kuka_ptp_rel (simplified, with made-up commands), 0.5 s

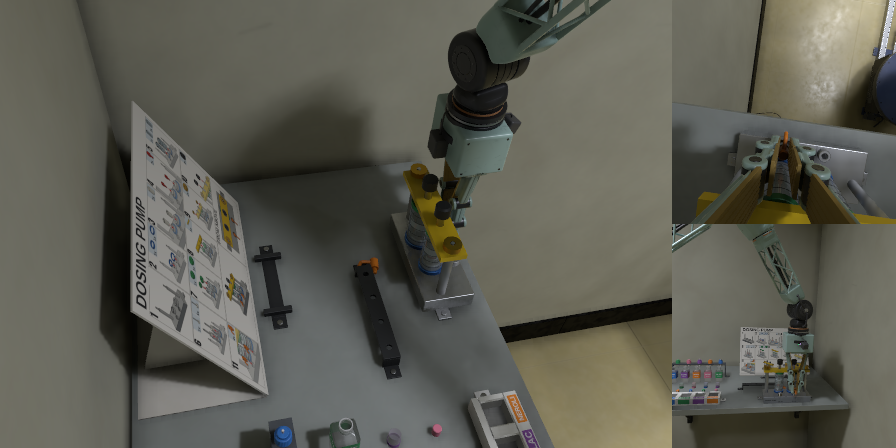R joints 73 45 102 0 33 -73, 262 -753 69, 0 0 -100, -1 100 0, 13. Torso joints 167. Base. Camera 658 -42 885, -18 -66 -73, -98 22 4

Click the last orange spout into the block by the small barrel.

PTP_REL {A1 -0.01, A2 0.06, A3 -0.09, A4 -0.02, A5 0.00, A6 0.03}
GRIP(28.7)
